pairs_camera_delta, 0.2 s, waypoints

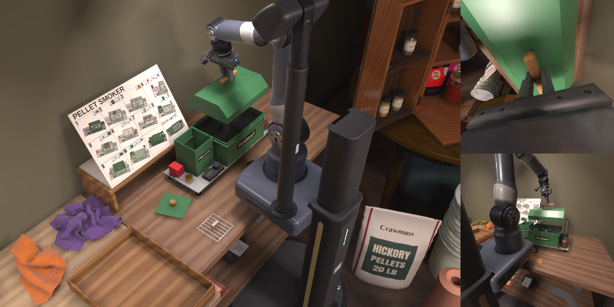R -9 -298 1721, 14 61 78, -79 -40 46, 18. Base. Camera 1278, -1 -75 -66

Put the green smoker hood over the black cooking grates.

position x=-3 y=+43 z=+18 rotation rx=-0.7 ry=+0.2 rz=+0.2 grip=-18 | base forward=+0 left=+0 turn_left=+0.0
